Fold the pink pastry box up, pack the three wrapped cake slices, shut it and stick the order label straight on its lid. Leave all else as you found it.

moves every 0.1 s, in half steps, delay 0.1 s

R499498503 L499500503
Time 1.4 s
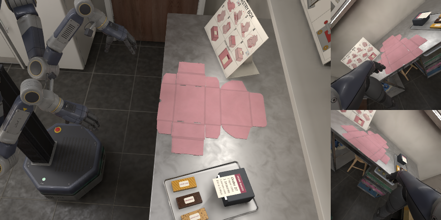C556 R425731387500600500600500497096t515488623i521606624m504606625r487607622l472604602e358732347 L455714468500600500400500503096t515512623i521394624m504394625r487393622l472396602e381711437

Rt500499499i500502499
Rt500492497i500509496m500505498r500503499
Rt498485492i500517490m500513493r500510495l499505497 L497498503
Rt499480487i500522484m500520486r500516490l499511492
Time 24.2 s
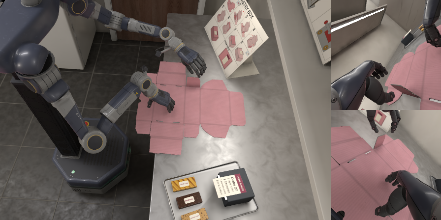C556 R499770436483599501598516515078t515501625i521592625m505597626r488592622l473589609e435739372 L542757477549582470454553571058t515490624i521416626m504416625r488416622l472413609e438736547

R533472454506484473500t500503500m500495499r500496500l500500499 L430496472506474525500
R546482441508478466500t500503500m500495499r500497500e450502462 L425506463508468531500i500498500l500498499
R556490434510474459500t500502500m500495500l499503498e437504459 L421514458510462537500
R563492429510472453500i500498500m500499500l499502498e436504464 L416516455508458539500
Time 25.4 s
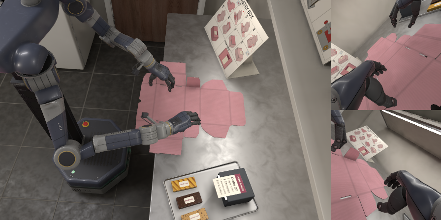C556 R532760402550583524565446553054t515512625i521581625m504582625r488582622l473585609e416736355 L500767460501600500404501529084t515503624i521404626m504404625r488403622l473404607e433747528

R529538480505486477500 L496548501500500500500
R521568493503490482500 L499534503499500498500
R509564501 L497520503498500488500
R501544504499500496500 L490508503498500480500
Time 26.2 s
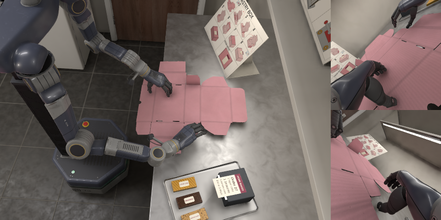C556 R540774397562572533548433556054t515512625i521582625m504582625r488582622l473585609e422743369 L498779460519598498406519528083t515502624i521404626m504404625r488403622l473404607e409754523

R502498518 L494502500500500485500
R502498533 L496502501
R501496537 Le495500497
R498496534 L500500500
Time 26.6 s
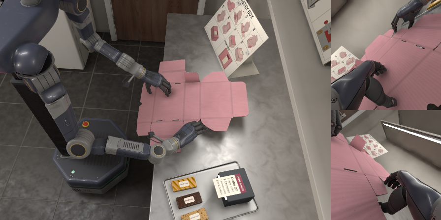C556 R541773402561572532549433556054t515512625i521582625m504582625r488582622l473585609e423744371 L498779460528596498408527528084t515503624i521404626m504404625r488403622l473404607e407754525

R498496520 L503496501500500506500e474512445
L497504503501500516500e444514386
L496504501502500518500e436502340
L502502499501500516500
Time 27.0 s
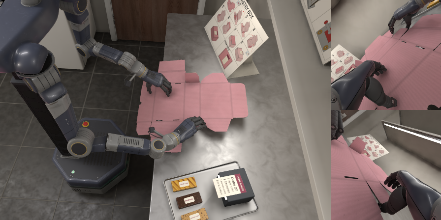C556 R541773406561572532549433556055t515512625i521582625m504582625r488582622l473585609e422744372 L498779460522598498406521528084t515503624i521404626m504403625r488403622l473404607e401756513

L506500498502500520500
L508502499503500530500t502500501
L511502501503500535500e549454373
L509504501502500533500t502499501e552450393
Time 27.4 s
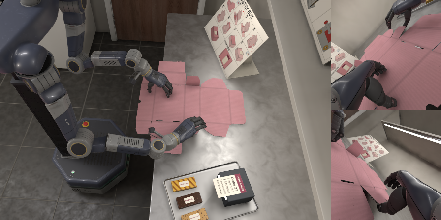C556 R541773405562572532548433556055t515511625i521582625m504582625r488582622l473585609e422744372 L499779460504600500404504528085t514503624i521404626m504404625r488403622l473404607e399751482

L505510503503500530500t500499500m500499501e551440404
Rt501501499 L501516502502500527500e543430406
L497520503502500518500m500497501e526454443
Rt501502499 Lm501496502e512486484
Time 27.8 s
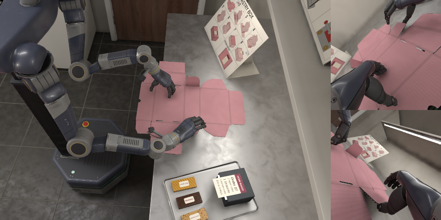C556 R540773405562572532548433556055t515511624i521582625m504582625r488582622l473585609e423744372 L500777460486599500405486528081t516502625i521405626m504407624r488403622l473404607e409738460

R501500502 Lm501495502
Rt500501500 Li500498499m501494502
Rt500501501 Lm501493502
hold
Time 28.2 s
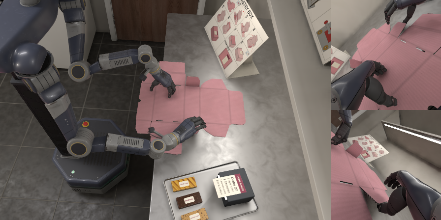C556 R540773405562572532548433556055t515512624i521582625m504582625r488582622l473585609e423744372 L501777460485599500405486528081t516502625i521405625m504407624r488403622l473404607e410736457

Li500498500m501492502
R499496503 Lm502491502
Li500501500m502490502
Li500501500m502489502
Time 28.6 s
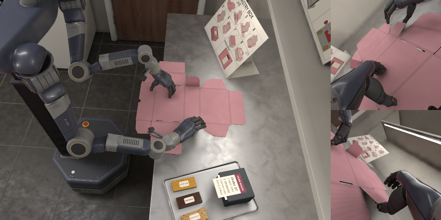C556 R540773405562572532548433556055t515512625i521582625m504582625r488582622l473585609e423744372 L501777460485599501405486528082t516502625i521403625m504407624r488403622l473404607e410736457

R501500502 Lm502488502
R501498504t500501500i500498500m500498500r500498500l500497500
R501484516497498503500t500506500i500497500r500494500l500494500e503492484 L492522502501502510500m501487502
R502468533492498507500t501514498i500493499m500497499e506484473 Lm501486502
R504460545488500508500t502523496i500489499m500495499e513476469
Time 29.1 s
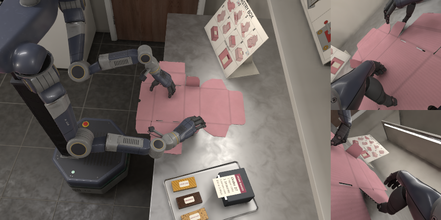C556 R540771406561573532549434557053t514512624i521580625m504581625r488580622l473582609e423744370 L500777460485599501405486528082t516502625i521404625m504407625r488403622l473404607e410736457

R506462551487500511500t501499500i500501500m500499500r500502500l500502500 Lm502485501
R506470553487500511500t500491501 Lm502485501
R508480556489500510500t500485502r500503500 Lm502484501
R506494559t501491500
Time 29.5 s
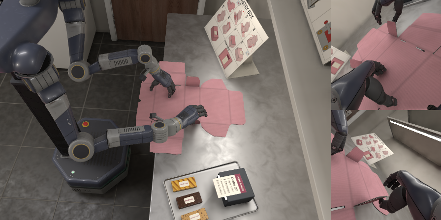C556 R541764416555580525553444563044t514518624i521577625m504578625r488579622l472581609e428737363 L500777460485599501405486528082t516502625i521404625m504406625r488403622l473404607e410736457

R504504560499500503500t502495500e528484503 Lm502483501
R504516558t502498500e525492511
R504528551 Lm502482500
R503540543t503502500
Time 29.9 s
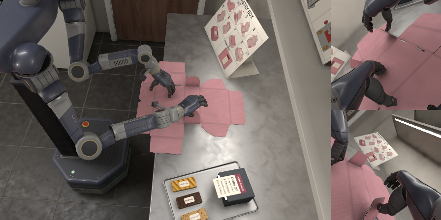C556 R542764429553582522554447565055t514509624i521579625m504579625r488580622l472581609e435732363 L500777460485599501405486528082t516502625i521404625m504406626r488403622l473404607e410736457

R504546532t503504500 Lm502482500
R502534518t502504500 Lm502481499
R500512506t501504500
R501484489t502503501 Lm502481499
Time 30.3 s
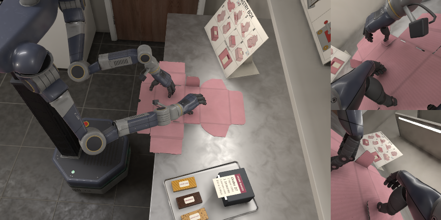C556 R543772436553582523555447565051t515512624i521579625m504579625r488580622l472581609e436736369 L500777460485599501405486528082t516502625i521404625m504406625r488403622l473404607e410736457

R502460472e500478466 Lm502481499
R500454456
R497464446
R495480439502500499500t499499499 Lm502480499
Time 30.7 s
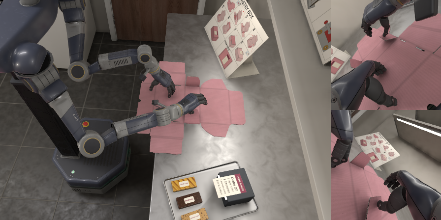C556 R542766430553582522554447565049t517515625i521579625m504579625r488580622l472581609e435733364 L500777460485599501405486528083t516502625i521404625m504405625r488403622l473404607e410736457

R496494434503500497500
R499502456503500497500
R501502485502500499500t499499500
Lm502480499
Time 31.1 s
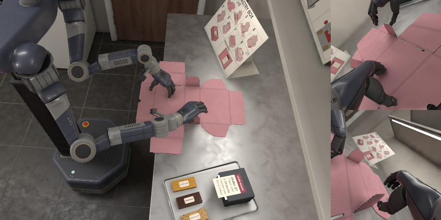C556 R541763418555580524553445564049t516514624i521579625m504579625r488580622l472581609e429735362 L500777460485599501405486527083t516502625i521404625m504405625r488403622l473404607e410736457

R503502501
hold
hold
L492482501t499497499i500506500m501497501r500505500l500505502
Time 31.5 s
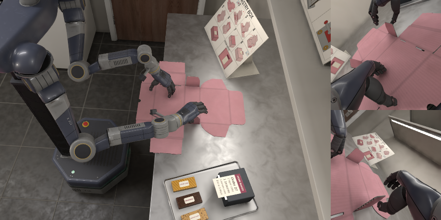C556 R541763417554580524554445564050t515514624i521579625m504579625r488580622l472581609e429735362 L500777460485599501405486528083t516502625i521404625m504405625r488403622l473404607e410736457

L484440503t499490500i500513501m500510501r500512500l500511503
L485410505t500490499i500513500m499510499r500512500l500512502e519458462
L480400504t500489500i500511500m499509499r500512500l499504500e518442452
L480398502t500491500i500504500m500510500r500505500l499499499e517430448
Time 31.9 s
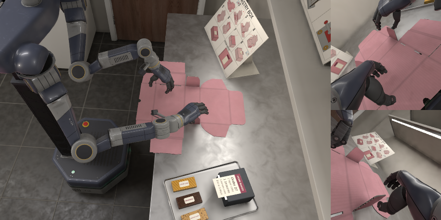C556 R542764417554581524554445564050t515514624i521579625m504579625r488580622l472581609e429735362 L498763460482598501406482528066t515493624i521416626m504409626r488415622l473417610e412728450

L482408504t500496500i500503500m500512500r500504500l499501499e516426451
L489446506t500501500i500501500m500502500l500503500e512452471
L497484503t501490499i500507499m500499499
Lt500498500i500501500m500503500
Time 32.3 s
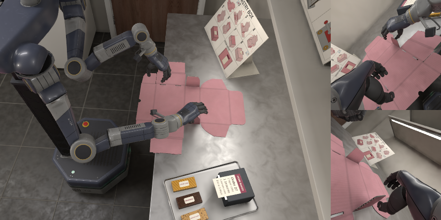C556 R541763417554580524554445564050t515514624i521579625m504579625r488580622l472581609e428735362 L495747460481598501406482528054t515488624i521420625m504418625r488420622l472417609e414718443

Lt500492500i500504500m500505500
Lt499503500i500497500
Li500498500
L497498503t500504500
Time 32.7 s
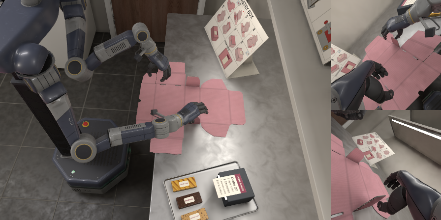C556 R542763417554581524554445564050t515514624i521579625m504579625r488580622l472581609e428735362 L495747460481598502406481528045t515482624i521424625m504420625r488420622l472418609e414718443

R497498503 L497498503
hold
R496500501
R496500501
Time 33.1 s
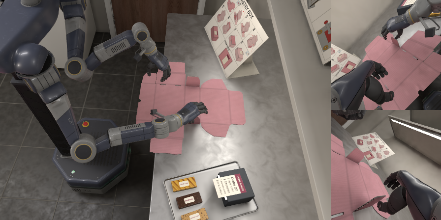C556 R541763417554581524554445564050t515514624i521579625m504579625r488580622l472581609e428735362 L495747460481598502406481528050t515485624i521421625m504420625r488420622l472418609e414718443

hold
hold
L499502503499500498500
L499506503499498496500
L501510502498498494500
